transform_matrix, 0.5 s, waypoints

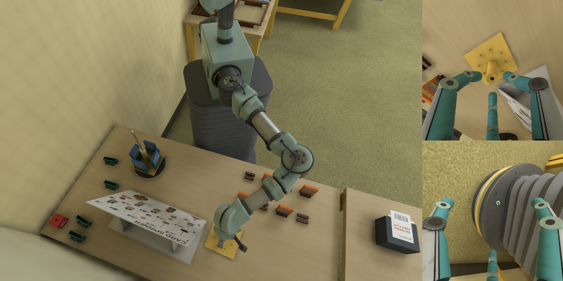R -78 -313 407, -12 48 -87, 42 82 39, 142, tips 0 -82 147, 71 41 147, -71 41 147. L 155 672 868, 1 1 -100, 55 83 1, 44, tips 0 30 147, 26 -15 147, -26 -15 147. Base. Camera 230 822 1820, -9 -53 -85, -98 19 -1
right matrix: -0.898 0.423 -0.121 -0.078 0.321 0.818 0.477 -0.313 0.301 0.389 -0.871 0.407; gripper: 0.142; thumb: 0.000 -0.082 0.147; index: 0.071 0.041 0.147; middle: -0.071 0.041 0.147
left matrix: -0.835 0.551 0.006 0.155 0.551 0.835 0.006 0.672 -0.002 0.009 -1.000 0.868; gripper: 0.044; thumb: 0.000 0.030 0.147; index: 0.026 -0.015 0.147; middle: -0.026 -0.015 0.147
base: 0.000 0.000 0.000

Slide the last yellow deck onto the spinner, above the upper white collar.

left matrix: -0.835 0.551 0.007 0.155 0.551 0.835 0.008 0.672 -0.002 0.010 -1.000 0.840; thumb: 0.000 0.029 0.147
